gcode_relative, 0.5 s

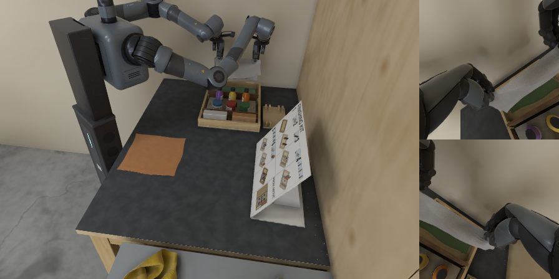R 684 -295 1075, -4 2 -100, 78 63 -2, 0, tips 18 44 121, 24 57 124, 6 54 123, -14 43 56. L 561 -149 1077, 0 -2 -100, -78 -62 1, 0, tips 17 -43 121, 24 -57 124, 6 -55 123, -14 -43 57. Base. Camera -455 -1137 1679, 53 55 -64, 73 -69 1

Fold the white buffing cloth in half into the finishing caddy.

T1 G91 G1 X-0.2 Y0.1 Z0.1
T2 G91 G1 X0.1 Y-0.1 Z-0.1
M100 (base) 1.2 0.0 0.0
